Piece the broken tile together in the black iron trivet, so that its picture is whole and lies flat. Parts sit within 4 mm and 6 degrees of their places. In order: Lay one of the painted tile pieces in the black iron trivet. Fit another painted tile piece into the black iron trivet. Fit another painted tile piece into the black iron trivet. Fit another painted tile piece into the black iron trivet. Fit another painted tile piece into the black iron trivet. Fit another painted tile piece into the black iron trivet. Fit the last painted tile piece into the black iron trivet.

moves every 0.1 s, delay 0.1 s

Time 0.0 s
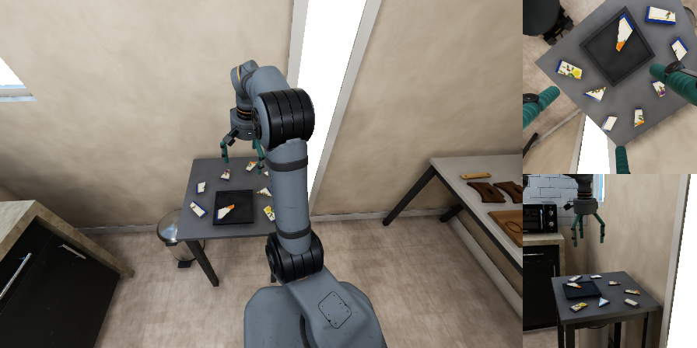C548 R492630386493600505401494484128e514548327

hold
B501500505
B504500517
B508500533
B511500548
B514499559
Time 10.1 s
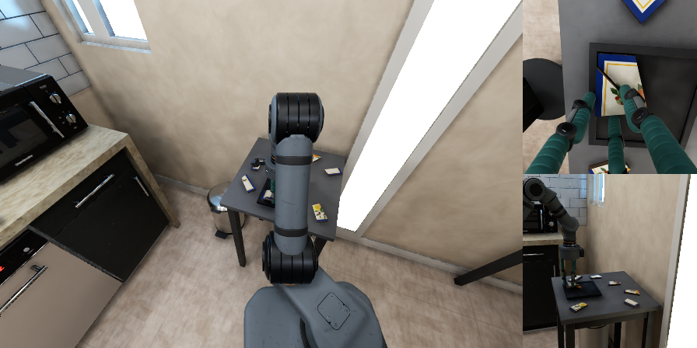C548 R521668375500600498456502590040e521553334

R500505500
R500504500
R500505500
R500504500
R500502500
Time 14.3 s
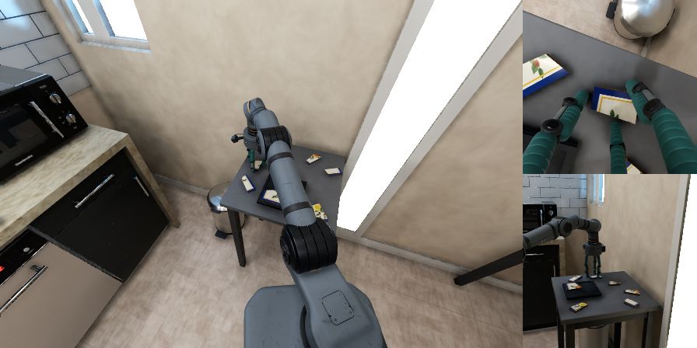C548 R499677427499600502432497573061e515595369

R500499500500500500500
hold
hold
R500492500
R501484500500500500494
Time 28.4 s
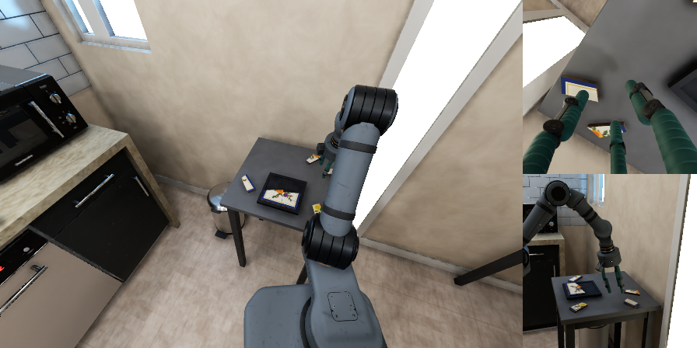C548 R579662409506597525456525414059e558555344

R536512526488492501500
R528514520487494503500
R519515513488496503500
R509512507492498502500
R502507503496499502500
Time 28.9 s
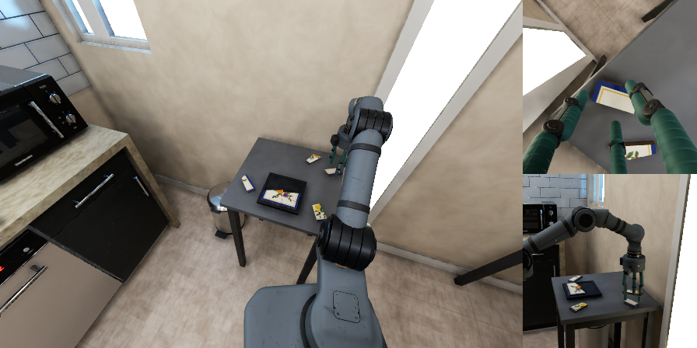C548 R594670418501600502466502406059e574577362

R500502501499500501500
hold
R500500501
hold
R500501501
R499505501
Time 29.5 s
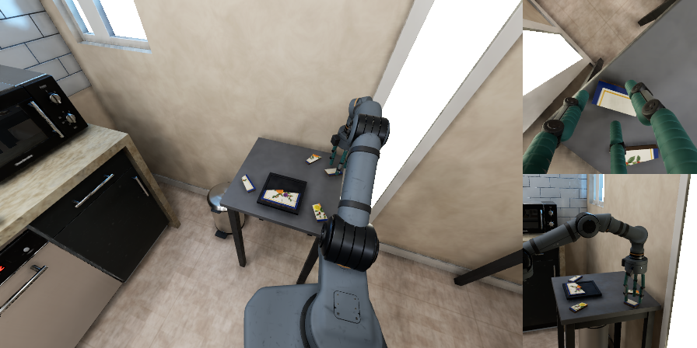C548 R595671419500600500466500406059e576583365

R499510501
R499512501499500500500
R500511500
R500507500
R500503500500500500483
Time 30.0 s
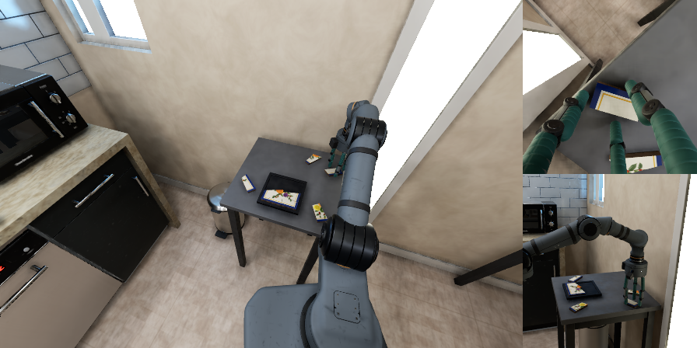C548 R594676419499600499466499406059e576586366

hold
hold
hold
hold
R500492500
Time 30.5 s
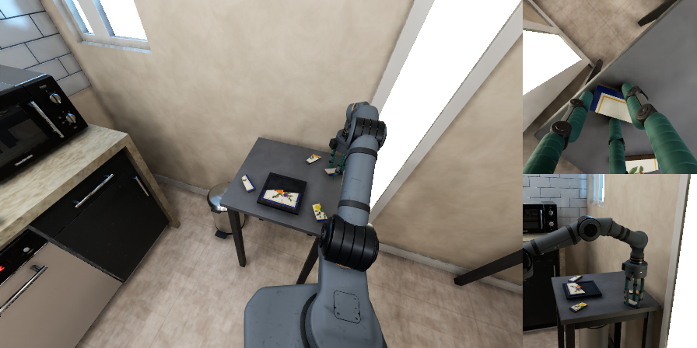C548 R594677419499600499466499406047e576587366

R500484500501500499494
R499478499502499499500
R495476497503497499500
R487479494506492498500
R477484490509485496500
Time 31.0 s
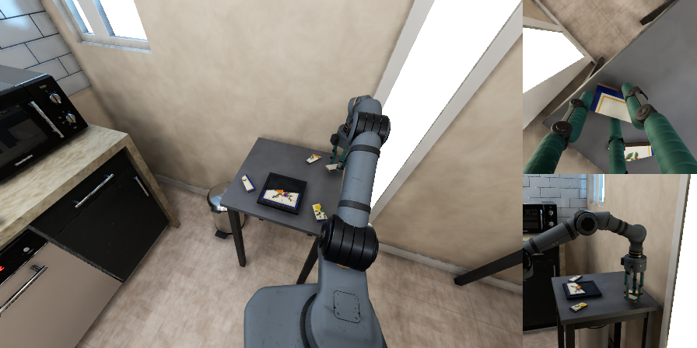C548 R593668419501600502468502405047e575579363

R465488483511478494500
R457492479510473494500e465458467
R454496476507471494500
R453498476503471494500
R453501475498471496500
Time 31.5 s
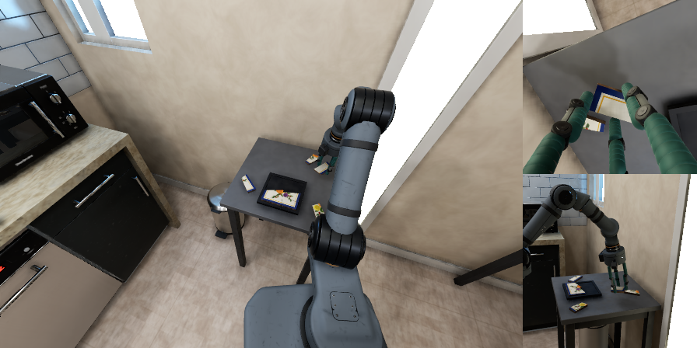C548 R575662410505597523510522403047e559557347

R454504475493471497500
R457508477490472498500
R461510479487475498500
R472512484487482499500
R483512490488489500500
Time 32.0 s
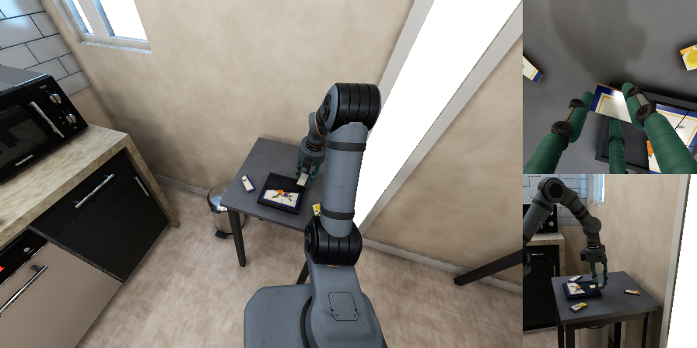C548 R551665398501599513559509419047e548553344

R493509495491495501500
R498505498
hold
R500500500500501500500
hold
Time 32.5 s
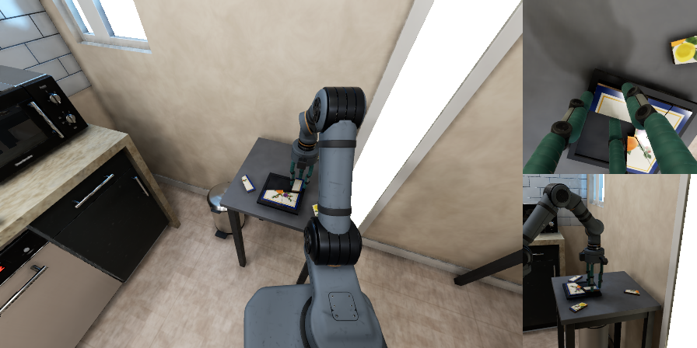C548 R546669395500600500567500426047e546557349

hold
R500501500
R500502499
R500504499
R500506500
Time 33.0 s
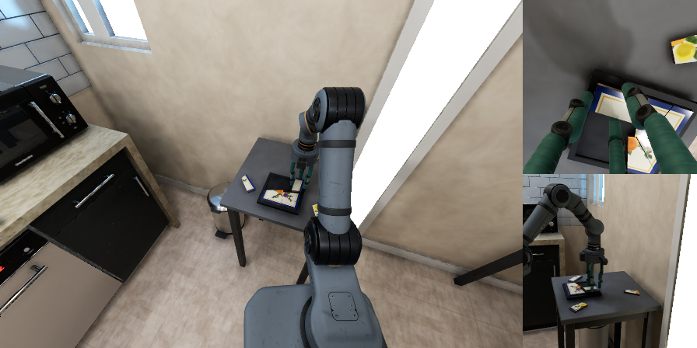C548 R546669395500600499566499425047e546558350

R500507500
R500507500
R500504500
R500502500
hold
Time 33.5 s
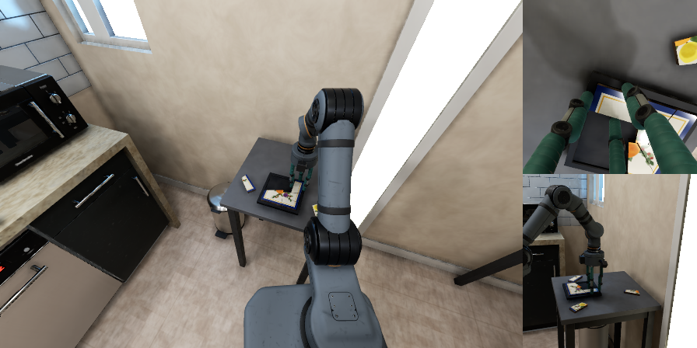C548 R546672395500600499566499425047e546559351

hold
hold
R500501501499499499510
R500501501499500499507
R500500500500500500500
hold
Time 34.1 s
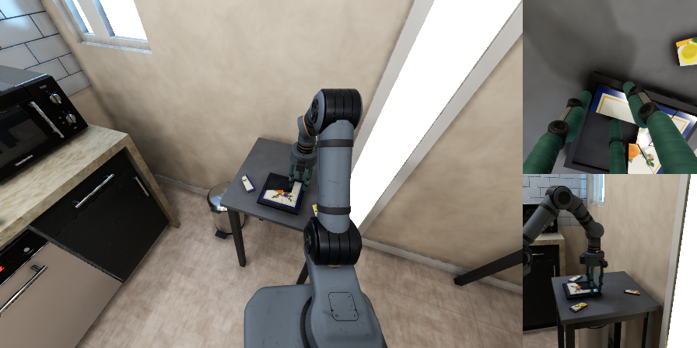C548 R546673395501600499567498425054e546559352

hold
hold
hold
R500495500
R500490500500501500496
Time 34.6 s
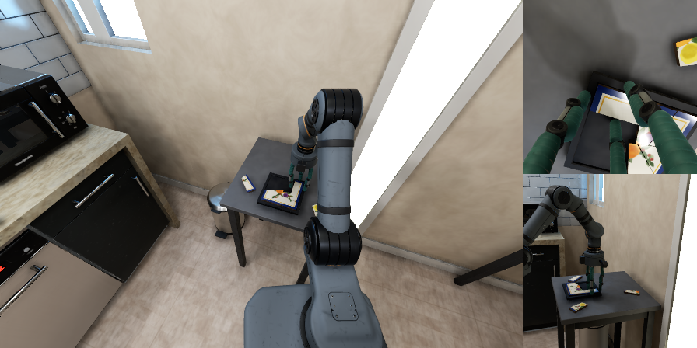C548 R546672395501600499567499425054e546559352

R501486503503503500500
R503484507506507500500
R507486515509516501500
R511489525512525502500
R514493533512533504500
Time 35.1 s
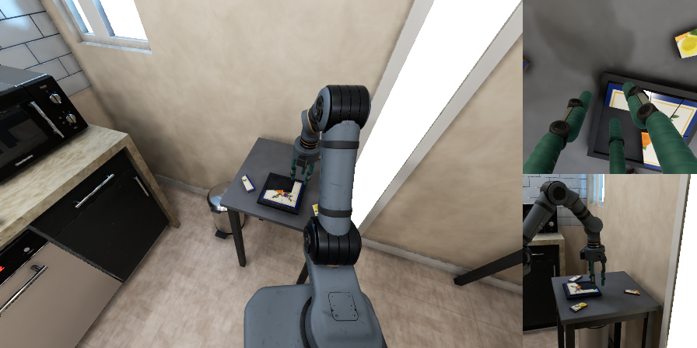C548 R548665400501600510552508415050e547555347

R516495536511538506500
R517498537508539507500
R517499537505539508500
R517501536501539508500
R517503536499539508500
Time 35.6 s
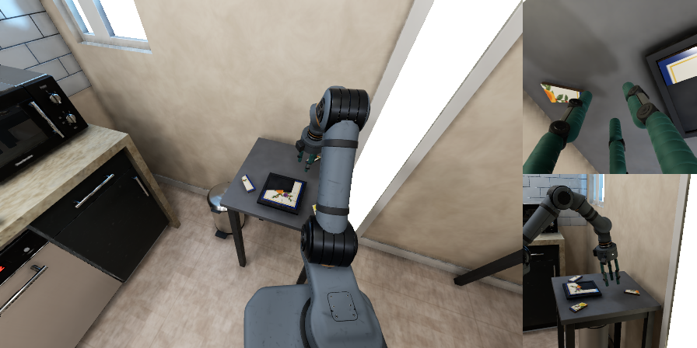C548 R557663419502597523483523404050e549559351

R517507535496538508500
R516510532495536507500
R513512526494528505500
R508513519495519503500
R504510510497510502500
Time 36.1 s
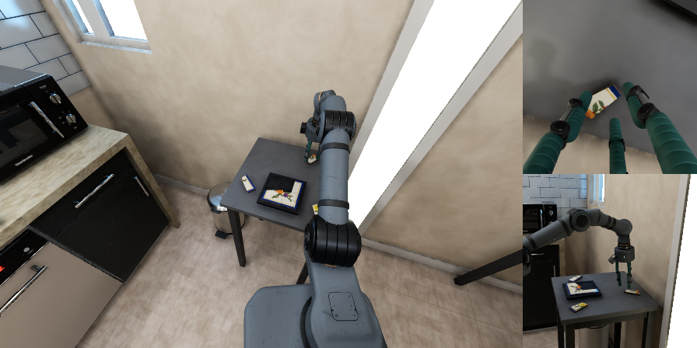C548 R565668434501599510428508431050e555582368

R501506504499504501500
R500502502
R499501501500500500500
R500500501
hold
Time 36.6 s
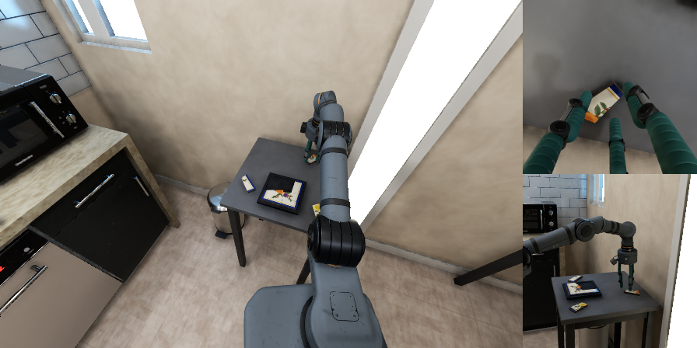C548 R566671436501600508423505436050e557592372

hold
hold
hold
R500506501
R500512501
R500514501
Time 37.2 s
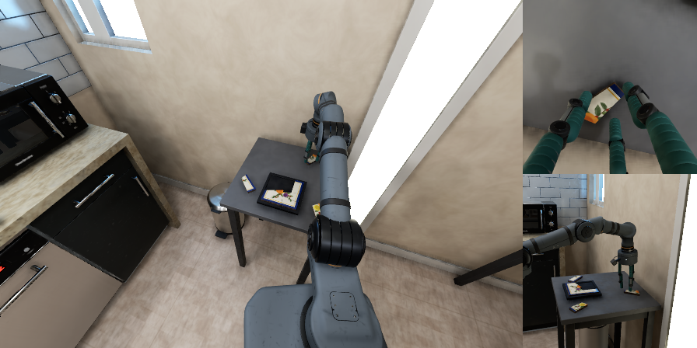C548 R566673437501600508423506436050e557593372

R500512501500499500500
R500507501
R500503500501499500483
R500501500500500500500
hold
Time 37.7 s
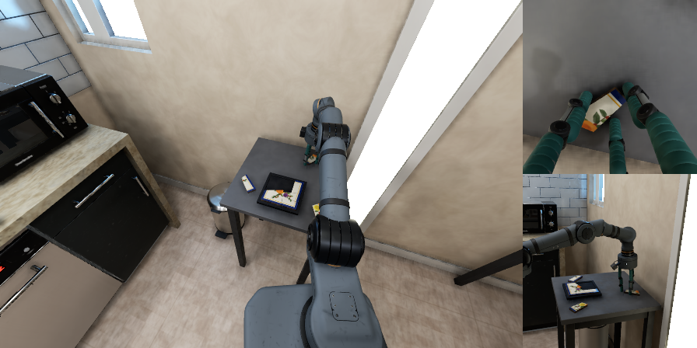C548 R566677437500600508424506435048e557595373

hold
hold
hold
R500501500500500500493
R500500500500500500504
